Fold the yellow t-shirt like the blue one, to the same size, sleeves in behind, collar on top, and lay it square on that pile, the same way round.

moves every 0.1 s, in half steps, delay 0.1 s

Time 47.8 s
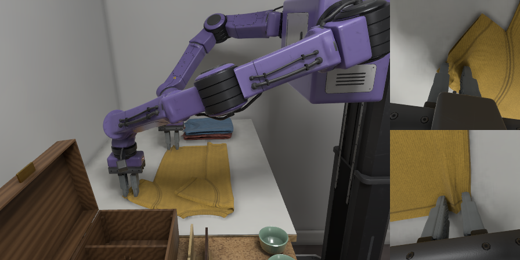C522 R469625513500600500400500504016e518516554 L444625434500600500600500496014e509539392

R500504500500500500494 L500504500500500500495
L500504498500500500500
R500504500500500500497 L500504498500500500497
hold
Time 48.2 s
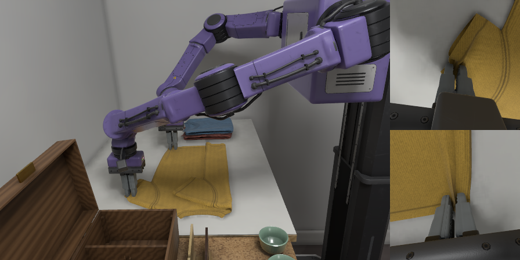C522 R469625513499600500400499504004e518516554 L444625434500600500600500496003e509539392

R500504500500500500497 L500504500500500500497
hold
hold
L500504500500500500504
hold
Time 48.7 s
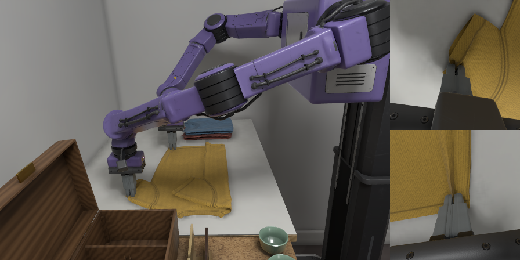C522 R469625513499600500400499504002e518516554 L444625434500600500600500496003e509539392

R500504500500500498504
hold
hold
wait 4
R500500500501500504500 L502490500500500502500
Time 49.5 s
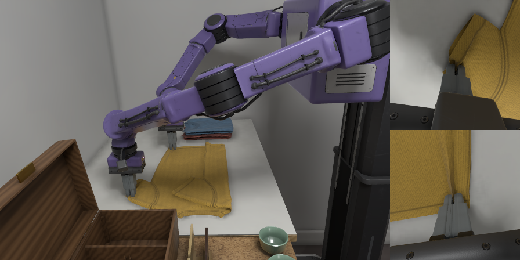C522 R469625513500600500400500504002e518517554 L444625434499600500600501496003e509539392

R500494500500500508500 L504476499500500506500
R500488500501500510500 L506462499501500510500
R502484500501500512500 L510454499501500512500
R504482499502500514500 L514452498501500512500
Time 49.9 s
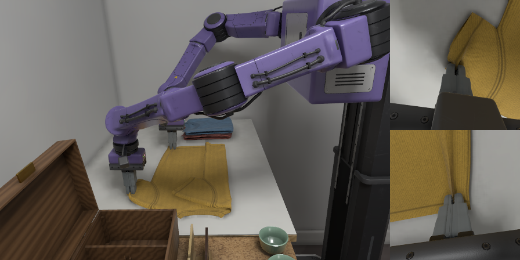C522 R469624513496600500400496504002e518515555 L444622434496600500600504496003e509537388

R506482499502500514500 L516454498501500512500
R506484499502500514500 L520456499499500513500e507482449
R506484500499500513500 L524458498500500515500e507480449
R508486500500500515500 L529460499502500514500e511484448
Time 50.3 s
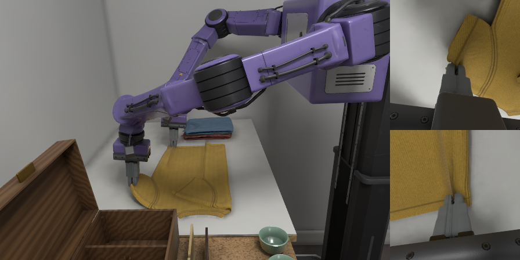C522 R469622512489599501401489504002e520512557 L447615434489599500599511496003e509533379

R508486500500500515500 L532458498502500514500
R510488499502500514500 L541462498502500514500
R510488499502500514500 L543464497502500514500
R512488499502500516500 L547466498500500515500
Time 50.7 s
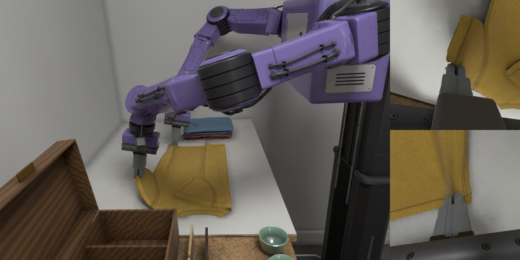C522 R471620513481598501402481504002e521510560 L452608434481598501598519496003e511530371

R514488498500500516500 L551468497500500515500
R514490498500500516500 L555470498500500515500
R514490498500500516500 L557474498502500516500
R514492498502500516500 L559478497502500516500
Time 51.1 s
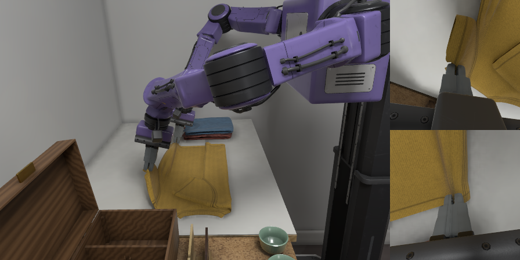C522 R473618512473596501404473504002e523508562 L460603434473596501596527496003e514527364

R516494498502500516500 L561484497502500514500
R516494498502500516500 L563490496500500515500
R516496500500500516500 L565492498500500515500
R516496500500500516500 L565494498500500516500
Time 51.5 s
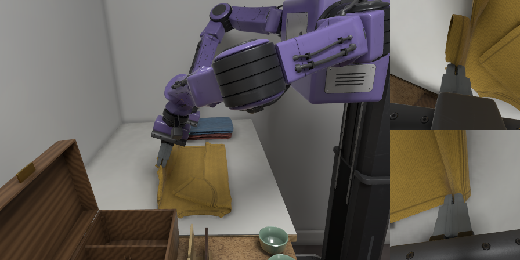C522 R475617512464593502407464504002e525507564 L470601433465594501593535496003e517525358

R516498500500500516500 L565496498502500516500
R516498498500500516500 L565500498502500516500
R516500498500500516500 L563504496502500516500
R516502498500498516500 L561510497500500515500
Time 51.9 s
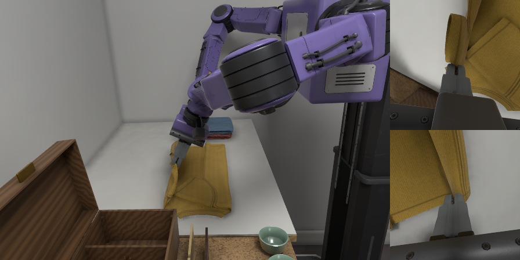C522 R478616512456590502410456504002e526508566 L480600433456590502590544496003e520525354

R515502500502500516500 L559514497500500515500
R515504500502500516500 L557518498500500515500e509524494
R512504499502500514500 L555522498500500516500e514538490
R512506499500500515500 L551524497502500516500e519548493
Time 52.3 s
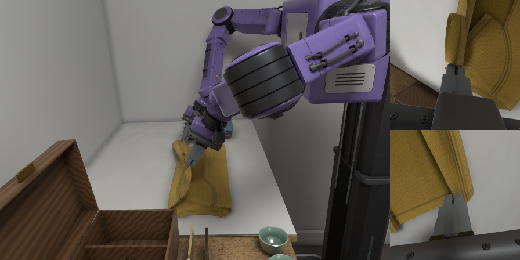C522 R480617512449586502414449503002e527511568 L489602433449586502586551496003e521527352

R510506498500500516500 L547528498502500516500e521554495
R510506499500500516500 L543530497502500516500e522554496
R510508499500500516500 L539532498500500515500e524558498
R508508500500500516500 L532534498500500516500e526556497
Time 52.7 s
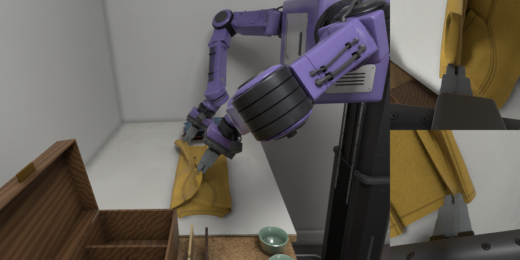C522 R482618512442581502419442503002e528513568 L497607432442581503581558497003e524535351

R508508500500500516500 L527534499500500516500e529558499
R506510499502500516500 L522538498500500516500e531556498
R504510499502500516500 L520540499502500516500e533554500
R504510499502500516500 L516542498502500516500e528546503
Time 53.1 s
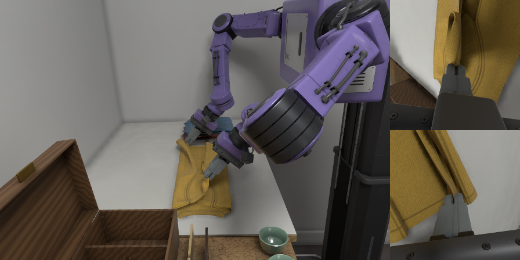C522 R483619512435576503424435503002e528517568 L501612432435576503576565497003e529544351

R504510499500500515500 L512542499502500514500e520538507
R504508499501500510500 L508530500501500510500
hold
hold
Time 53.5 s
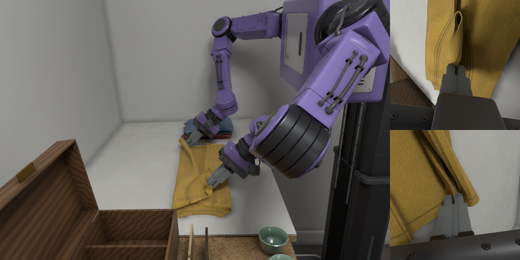C522 R483621512430571503429430503002e527520567 L503618432430571503571570497003e532550352

L502502500
hold
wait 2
L492488500
L485476500
